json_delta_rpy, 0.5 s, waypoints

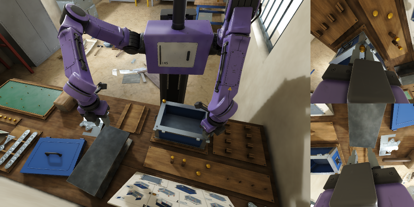R 520 -301 242, 0 0 -100, -1 -100 0, 33. L 493 155 149, 0 0 -100, 55 -83 0, 18. Base. Camera 815 -25 765, -62 -10 -78, -10 99 -4

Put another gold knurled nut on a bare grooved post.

{"right": {"position": {"x": -0.1, "y": 0.0, "z": 0.0}}, "left": {"position": {"x": -0.4, "y": -0.1, "z": -8.8}, "rotation": {"roll": 0.0, "pitch": -0.1, "yaw": 0.0}, "grip": 0.00}}
